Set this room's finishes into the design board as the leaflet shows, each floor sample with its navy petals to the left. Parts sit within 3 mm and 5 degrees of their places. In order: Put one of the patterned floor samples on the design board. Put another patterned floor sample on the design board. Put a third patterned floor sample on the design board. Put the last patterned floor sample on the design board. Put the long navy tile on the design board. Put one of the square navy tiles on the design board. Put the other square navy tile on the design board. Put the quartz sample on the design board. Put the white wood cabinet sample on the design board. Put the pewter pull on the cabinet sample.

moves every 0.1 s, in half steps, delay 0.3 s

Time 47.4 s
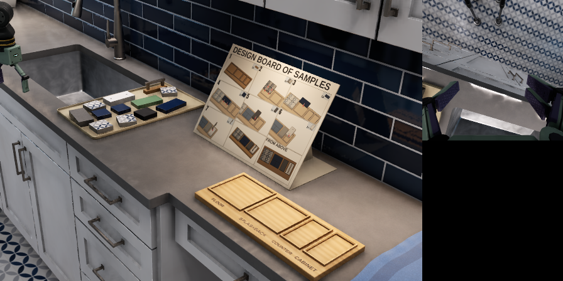C527 R340674672500600500413500550120e255635655

hold
B500499499
B501495497
B503491495
B505486492
B506481489
B507477486
B508473484
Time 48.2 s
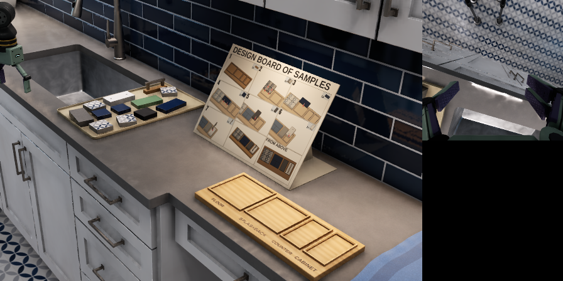C527 R343674671500600500414500550120e257635655

B509470482
B509467481
B510463478
B511462477
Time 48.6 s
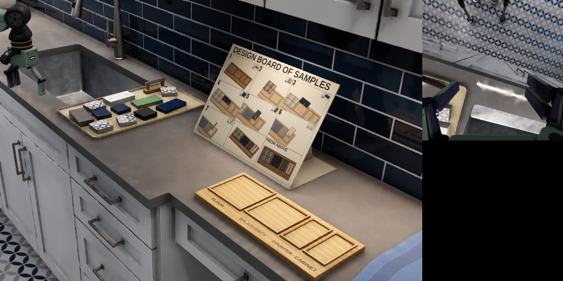C527 R358674666500600500416500554120e272635653

B512460476
B513458475
B512457475
B512456474
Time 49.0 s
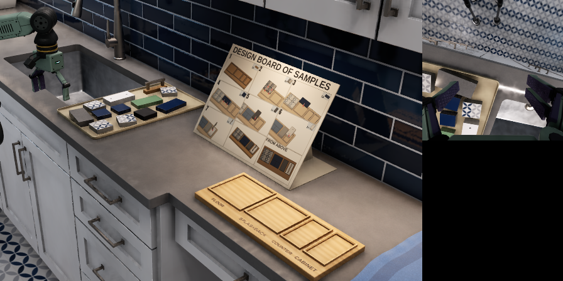C527 R381674657500600500419500559120e294635650

B512456474
B513456474
B513457475
B512460476
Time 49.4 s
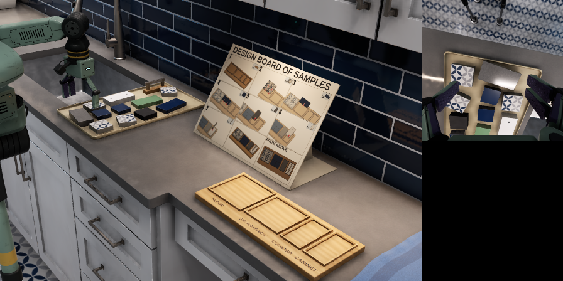C527 R407674645500600500424500565120e320635644

B511462477
B510464478
B510465480
B509470482
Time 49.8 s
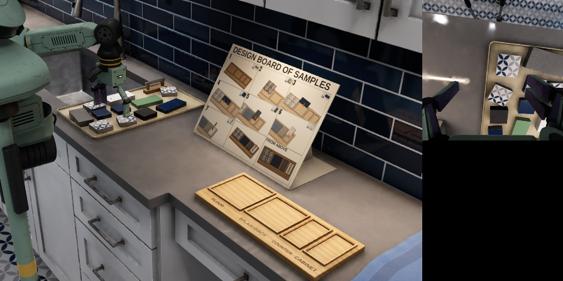C527 R434674630500600500429500571120e346635636

B508473484
B507477486
B506481489
B504486491
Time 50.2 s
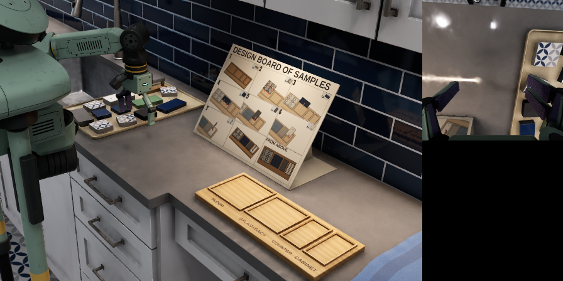C527 R453674617500600500434500575120e367635629

B502491494
B501495497
hold
hold
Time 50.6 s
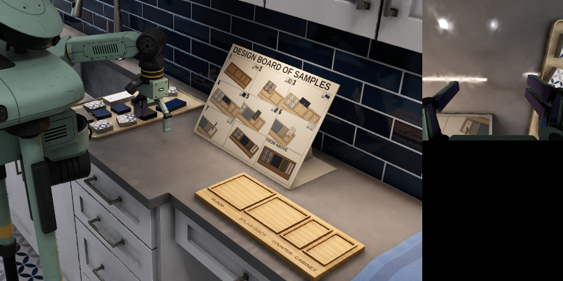C527 R464674609500600500436500577120e378635624

hold
hold
hold
R493488508500484500460
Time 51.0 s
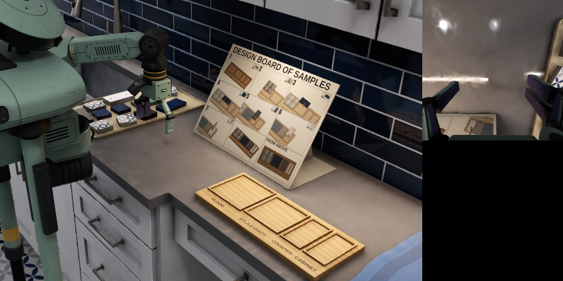C527 R466674608500600500437500578120e380635623

R485476518500466500460
R469474535500444500460e470498484
R453480557500422500460e455512483
R437488577500406500500e442510470
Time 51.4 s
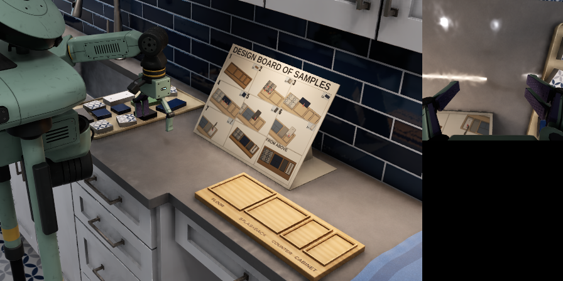C527 R465672609500600500430500572117e379635622

R427494588500400500500e439508462
R430498583502410500500e447502462
R435500578502418502500
R446500563500444502500
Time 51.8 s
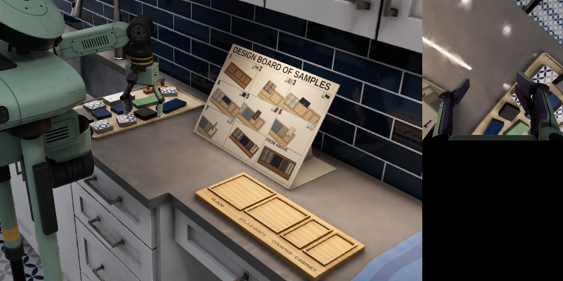C527 R454668623500600499402500520084e369635617

R460500550500466502500
R471500537502484502500
R482500522
R490500510
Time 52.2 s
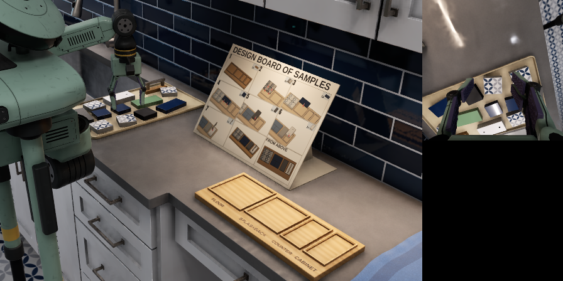C527 R440668638500600499405500468074e360635610

R497500503500500500500
hold
hold
hold
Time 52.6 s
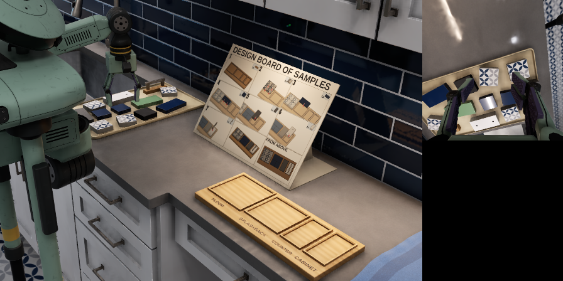C527 R437668642500600500407500464074e358636609

R504508507500502500492
R507520515
R508536517500502500500
R507546515
R504546509502502500500
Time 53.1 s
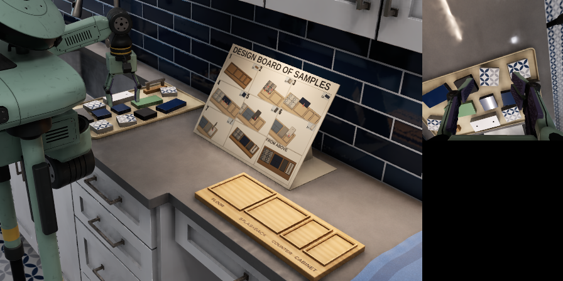C527 R437670643500600500407500464071e359636609

R501542504
R500534500
R500528500
R500520500
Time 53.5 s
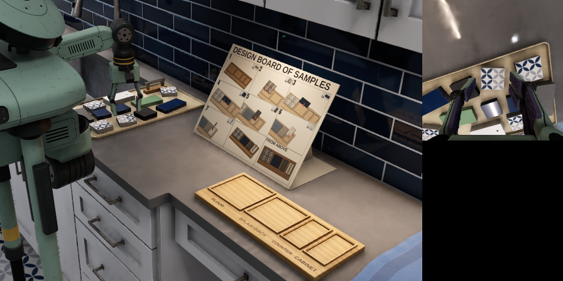C527 R439679646500600500406500466066e359641612

R500514500
hold
hold
R500500500500500500482
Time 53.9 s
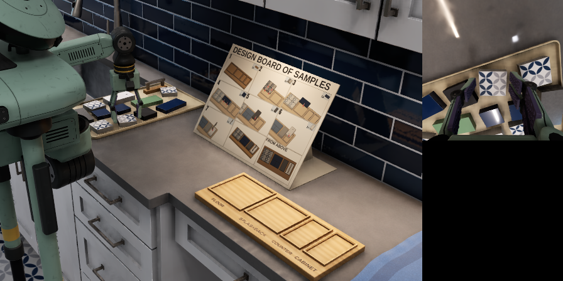C527 R439684646500600500406500466066e357644612

hold
hold
hold
hold
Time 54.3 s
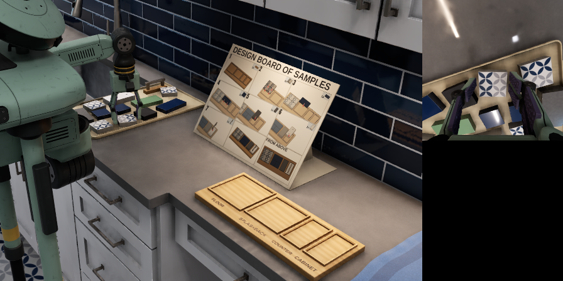C527 R439685646500600500406500466062e357644612

hold
hold
R500500500500500500490
hold
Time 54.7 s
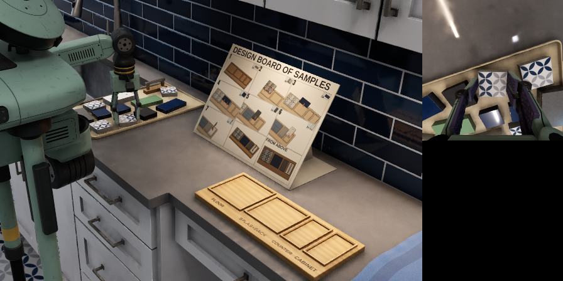C527 R439685646500600500406500466055e357644612

hold
hold
hold
R500484500
R502464498e509476496
